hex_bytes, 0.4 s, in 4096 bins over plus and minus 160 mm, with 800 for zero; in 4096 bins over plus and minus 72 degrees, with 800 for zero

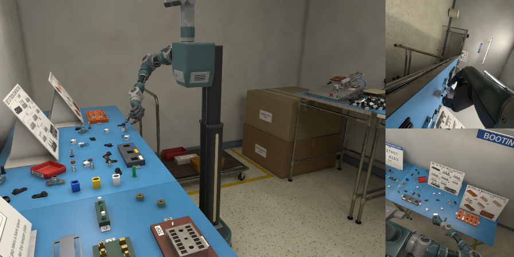R -339 444 1510, -50 50 -71, 82 0 -57, 16, tips 15 25 124, 15 69 126, 6 43 74, -10 40 65, -22 39 59. Base. Camera 1389, 0 30 95, 100 -1 0

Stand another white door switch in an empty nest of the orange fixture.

7A27FB82468E93C6E8D608008008008008008008008008008008008008047FF80E800800800
